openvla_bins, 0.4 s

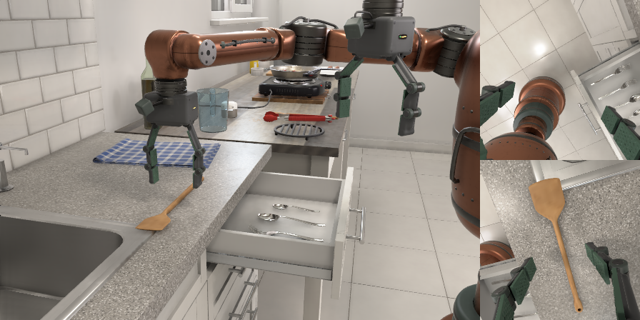R -139 36 962, 0 95 31, -96 -9 26, 88. L 231 -61 786, 0 95 31, -49 -27 83, 138. Camera 555, 0 -95 -31

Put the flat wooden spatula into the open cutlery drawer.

126 138 133 128 126 127 73 128 128 128 128 128 128 255
